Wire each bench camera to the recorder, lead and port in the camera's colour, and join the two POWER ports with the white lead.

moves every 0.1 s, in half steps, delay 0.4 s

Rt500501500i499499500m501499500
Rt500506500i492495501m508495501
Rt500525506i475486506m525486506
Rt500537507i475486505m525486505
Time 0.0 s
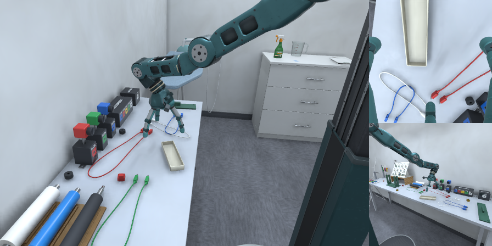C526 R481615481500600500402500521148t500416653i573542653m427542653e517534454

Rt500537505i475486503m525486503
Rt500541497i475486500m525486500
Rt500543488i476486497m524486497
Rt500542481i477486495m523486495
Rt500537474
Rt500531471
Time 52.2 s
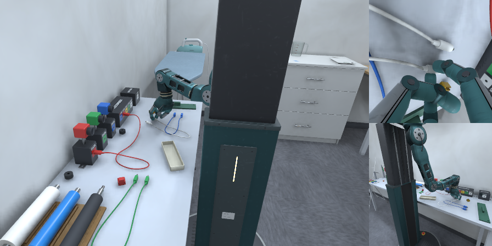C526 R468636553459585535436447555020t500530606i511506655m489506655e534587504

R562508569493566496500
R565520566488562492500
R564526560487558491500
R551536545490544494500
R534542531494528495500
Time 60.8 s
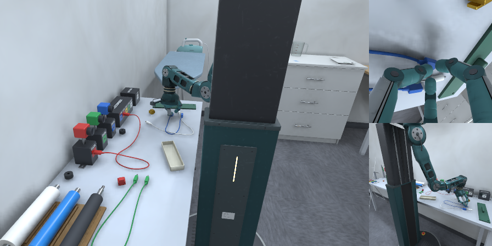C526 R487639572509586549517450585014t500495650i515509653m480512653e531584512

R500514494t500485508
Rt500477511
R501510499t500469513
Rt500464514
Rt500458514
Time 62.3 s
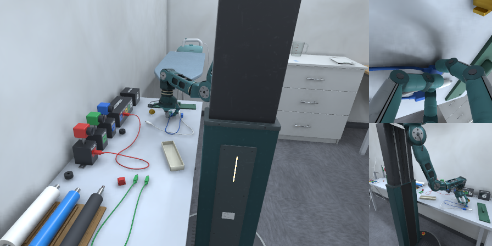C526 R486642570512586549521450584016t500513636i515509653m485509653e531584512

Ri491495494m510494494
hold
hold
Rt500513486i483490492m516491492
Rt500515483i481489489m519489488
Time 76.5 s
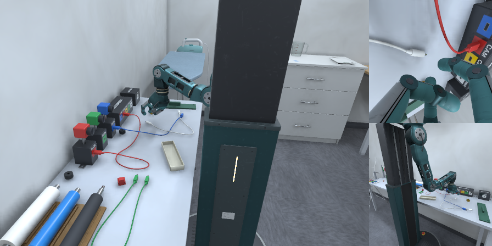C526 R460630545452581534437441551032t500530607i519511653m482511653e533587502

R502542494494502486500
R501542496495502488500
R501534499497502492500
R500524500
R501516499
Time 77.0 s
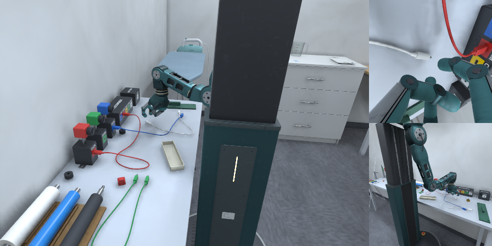C526 R461634545457584534435445553032t500530607i519511653m482511653e531586503

R501510499
R500506500
hold
hold
hold
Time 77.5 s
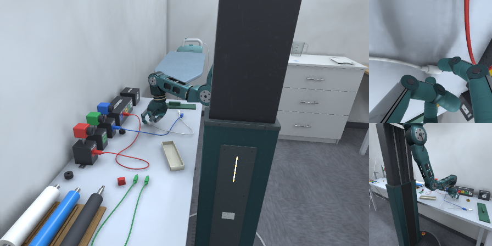C526 R461641544461586532433450554032t500530607i519511653m482511653e529586504

Ri491495500m509495500
Ri487492498m514492498
Ri487492497m513492497
Ri488493495m512493495
Ri483490492m516491492
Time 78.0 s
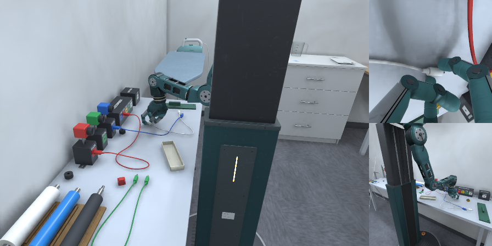C526 R461642544461586532433450554030t500530607i517510653m483510653e529586504

hold
Rm516491492
hold
Rt500500499
hold
hold
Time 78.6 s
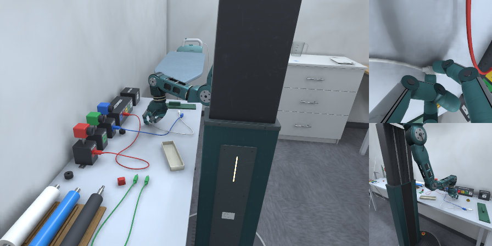C526 R461642544461586532433449554020t500530607i511506654m489507654e529586504

R501480499500498503500
R501458493503494505500
R497448470506476511500
R495456442509456514500
R495470421511442512500
R495482412509436508500
R496494411506436502500
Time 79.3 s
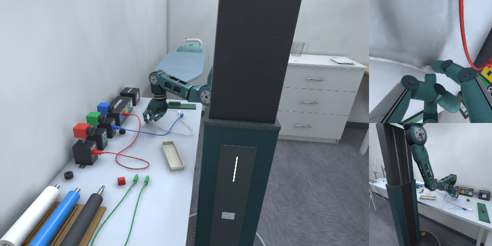C526 R461636543458585532433447552020t500530606i510506654m489506654e532586502

R499500411504438498500
R503508412503442497500
R508514413502444494500
R509516414501446493500
R508518419501448490500
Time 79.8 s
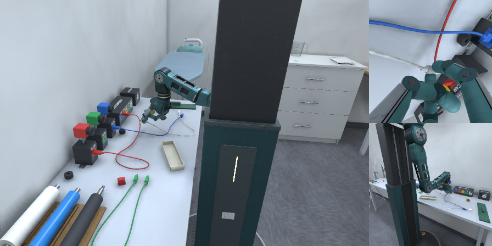C526 R459631522440580511421440509020t500530606i510506654m489506654e540589495

R506528439498462487500
R501536463498478485500
R501534484497490489500
R498526496
R501518501500500497500
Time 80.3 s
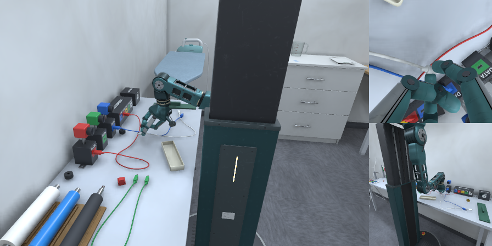C526 R461634500447583484422445469020t500530606i510506654m489506654e541589493

R501510501
R500504500500500500500
hold
hold
Ri503502499m496502500
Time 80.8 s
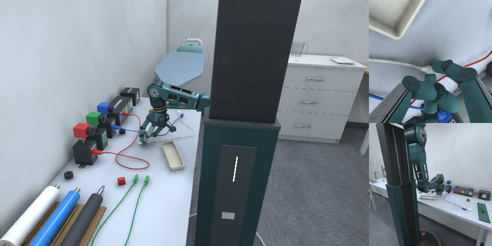C526 R461641497454587480421450465020t500530606i510506654m489506654e539589493

Ri511506500m493504500
Ri510506499m490505500
R500502500i511506500
Ri502501500m498501500
Rt500500499i498499500m502499499
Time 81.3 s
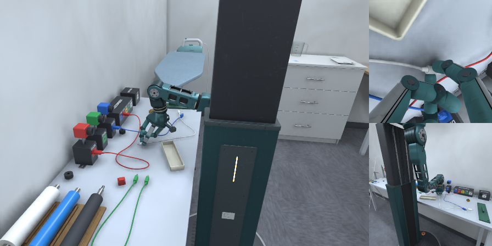C526 R461642496454586480421450465022t500530606i512507654m487507654e539589493

Ri496498499
Ri497498499
Rt500500501m501499499
hold
hold
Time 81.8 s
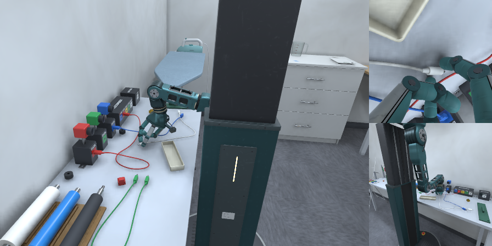C526 R461642496454586480421450465033t500530605i520511653m481511654e539589493

R508476512500500506500
R517450529502502513500
R530434548504516520500
R535434560506530524500
R539448567503548521500
R538466566498560517500
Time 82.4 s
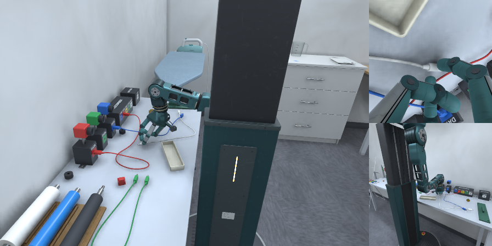C526 R463637499451585480423447465030t500530606i518510653m483510653e542589493

R536482562495568512500
R533490559492570509500
R532494558491568508500
R529496558492568506500
R530498556490568505500
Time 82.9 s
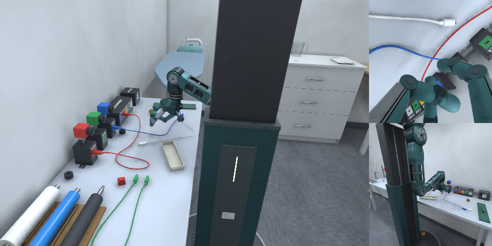C526 R472625516435575506424435497030t500530606i517510653m483510653e555590490

R529498555490568505500
R529496555490568505500
R527496557490570505500
R527496559489570506500
R527498559489568506500
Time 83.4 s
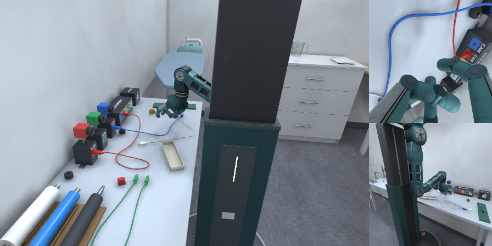C526 R480624531444574538441433545030t500530606i517510653m483510653e557590488

R527498559489568503500
R529498558490568502500
R528498562490568502500
R531502565489568501500
R532510569487566496500
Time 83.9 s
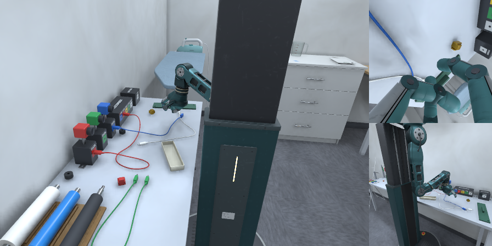C526 R488624546470577557482437575030t500530606i517510653m483510653e553590491

R532520569487556494500
R526528558487534491500
R521532543490514491500
R513522522494502492500
hold
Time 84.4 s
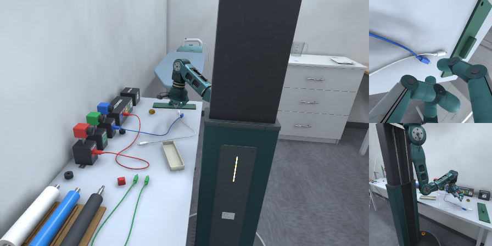C526 R497626563505583556527445579030t500529606i517510653m483510653e543589501

hold
hold
R500500500t500496511i503502500m502499500
Rt500483529
Rt500475535
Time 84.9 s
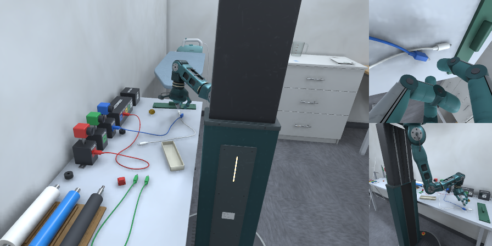C526 R500630569513585551529448580030t500530606i517510653m483510653e540588505

Rt500474528
Rt500482516
Rt500490509
Rt500496504
Rt500502498
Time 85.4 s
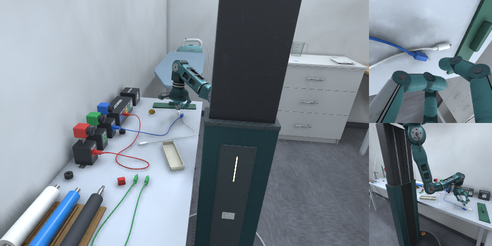C526 R500630569513585551529447580018t500511637i520512653m485509653e540588505

Rt500501497
Rt500497501
hold
hold
R492510506499504499500
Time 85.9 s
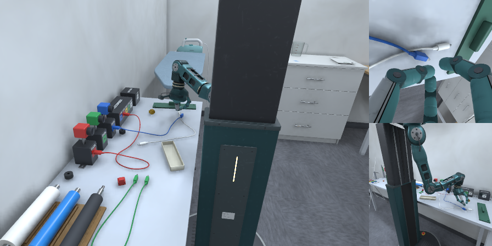C526 R500630569513585551529447580011t500500647i520512653m485509653e540588505

R485518511496508496500
R482524511494508495500
R484524509494506498500
R492522506496504499500
R499518501
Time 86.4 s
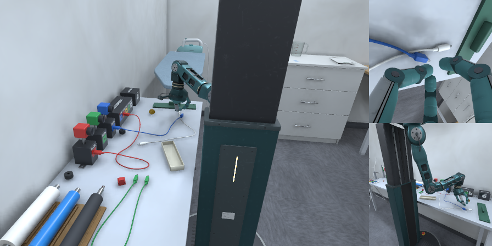C526 R498632569515585550530448580014t500495650i520512653m485509653e538587507

R503512500
R501508499
R501508499
R501510499
R507506498
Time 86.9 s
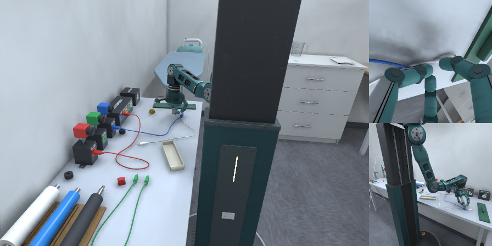C526 R497637571518587547532450581014t500495650i520512653m485509653e536586510

R510506495
R512506495m499501500
R512506495m498501501
R515506495m496502501
R512506495m496502502
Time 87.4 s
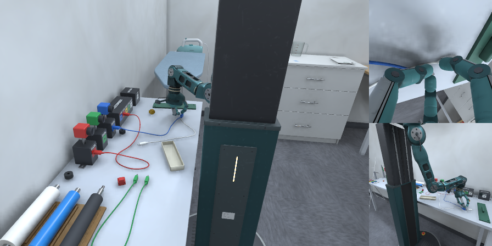C526 R497638570518586547532450580013t500495650i520512653m486508652e537586509

R511504497m497502502
R512502495m500500501
R515500495t500499501m503498500
R512498495t500498502m506496498
R511498497t500496503m509495497
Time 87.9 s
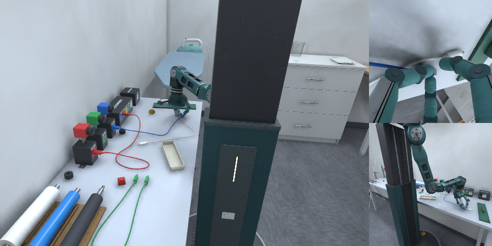C526 R500639569518587547532450580016t500496650i520512653m482510653e539587507

R511500497m503498499
Rm499501500
Rt500498501
Rt500498500m497502500
hold
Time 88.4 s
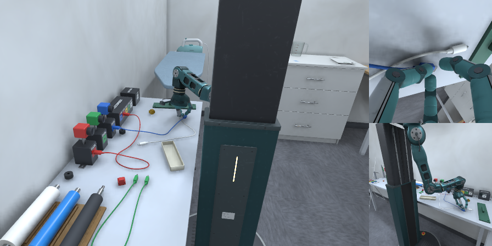C526 R503638568518587547532450581012t500495651i520512653m488507652e541588505

Rt500498499
R501500499500498500500t500498500
R505500497500492500500
R508504497500490500500t500500501
R504512496500492500500t500501502
R500518494t500501503
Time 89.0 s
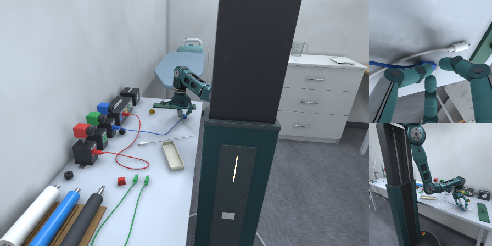C526 R504639568518587547532450581015t500494650i520512653m485509652e541588505

R498520493
R500518494t500491506
R500514497t500482508
Rt500472510
Rt500470511
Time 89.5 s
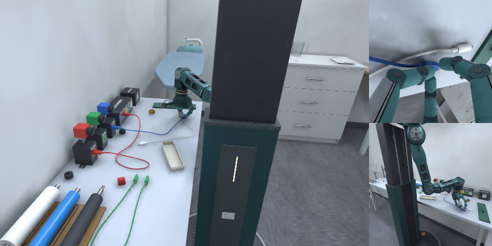C526 R505640567515587548527450582011t500500649i520512653m485509652e542588503

Rt500467512
Rt500469511
Rt500473509
Rt500476508
Rt500477509
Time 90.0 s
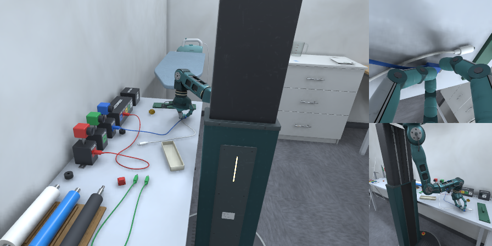C526 R504640567515586549528449582011t500500646i520512653m485509652e543588503

Rt500478512
Rt500486511
Rt500494509
Rt500510498i493496500m502499500
Rt500521482
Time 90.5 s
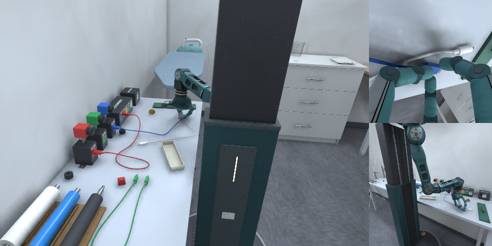C526 R504640566515586548527449582014t500496645i520512653m485509652e543588503

Rt500518483
Rt500513487
Ri495497498m503498500
Ri493496498m504498500
Ri492495497m505497500
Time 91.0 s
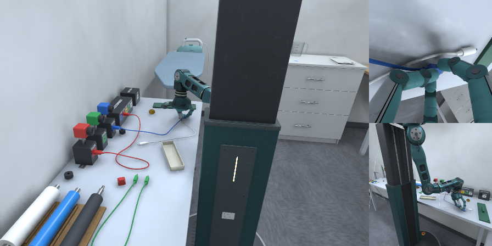C526 R504642566515587548527450582016t500513638i516509653m485509652e543589503

Ri491495496m506497499
Ri490494494m507496497
Rm507496496
Ri489494493m507496494
R500502500
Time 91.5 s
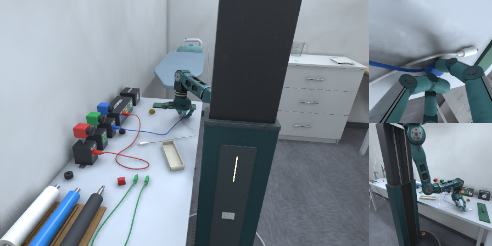C526 R504642566515587548527450582020t500521630i515509654m485508654e543588503

hold
Rt500501498i499499501m502499500
Rt500507487i481489487m519489489
Rt500507487i481489487
Rt500505487i481489487m519489489
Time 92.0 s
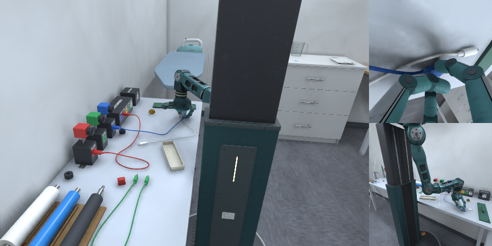C526 R504642566515587548527450582020t500522629i513508652m484509653e543588503

Rt500502489i482490489m519489490
Rt500501490
hold
hold
hold
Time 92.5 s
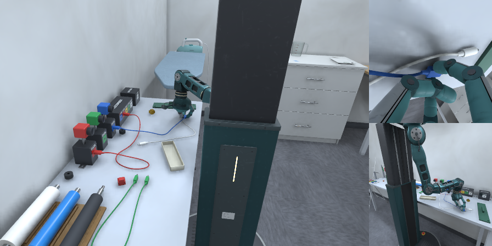C526 R504642566515587548527450582024t500529615i512507651m484509652e543588503

hold
R488472495
R474442487501498501500
R458418484512488511500
R452416482522474520500
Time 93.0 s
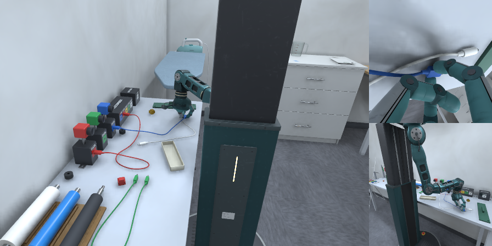C526 R504642566515587548527450582024t500529606i512507651m485509653e543588503

R452432484525454520500
R456452490522438511500
R459472498521430503500
R460482502520428499500
R462488504518428495500
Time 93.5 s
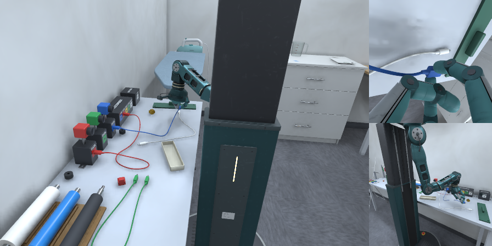C526 R494624563497581559519443580024t500529606i512507651m485509653e544589499

R465490503518430492500
R463492502516430491500
R462492501516428491500
R456492495515428489500
R448492489513428488500
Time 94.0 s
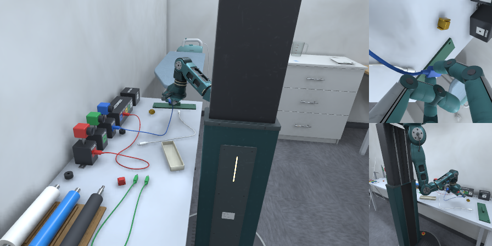C526 R483619563460571558471430566024t500529606i512507651m485509653e545589498

R436492473512432489500
R425492455508438491500
R415494433503458497500
R415498421497480500500
R414512428490494496500
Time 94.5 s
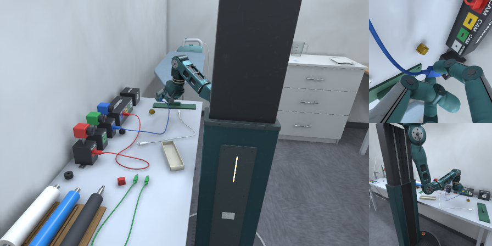C526 R470617560437570534435429526024t500529606i512507651m485509653e540588503

R415526448485498490500
R431532476486500485500
R452532494489500485500
R476518503494500489500
R493506502
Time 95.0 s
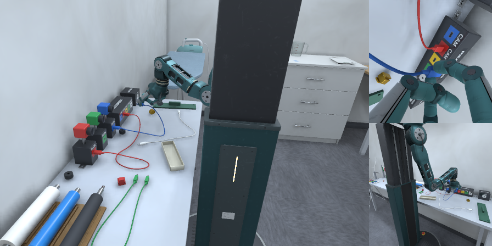C526 R450618544435573520428432514024t500529606i512507651m485509653e531586504

hold
hold
hold
hold
R494512495500500497500
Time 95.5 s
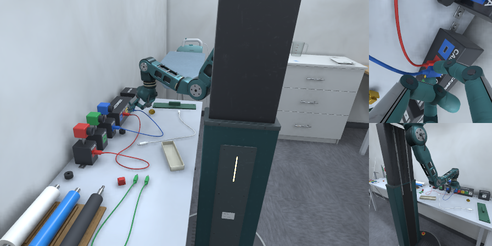C526 R442623542442580515422440518024t500529606i512507651m485509653e519581508

R491524486498500493500
R485534478498500490500
R482536478499500489500
R479530484498500490500
R478520491
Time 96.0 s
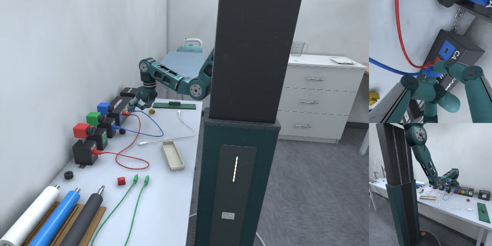C526 R441626541443581514421442519024t500529606i512507651m485509653e518581508

R481510497
R487504499
R490500502500500500500
R490500502
R492498503
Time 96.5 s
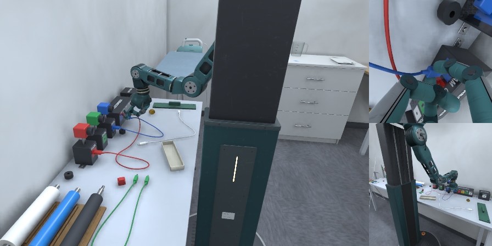C526 R436633538448585513418447519024t500529606i512507651m485509653e512578508

R495500506
R495500503
R492500500
R489500501
R487500502500500503500
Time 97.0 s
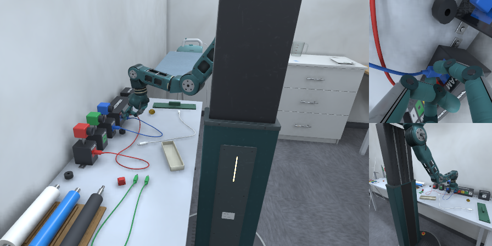C526 R434633538449585513417447519024t500529606i512507651m485509653e510576509

R487500502
R486500501500500506500
R485500502
R485500502502500504500
R485498502500500497500
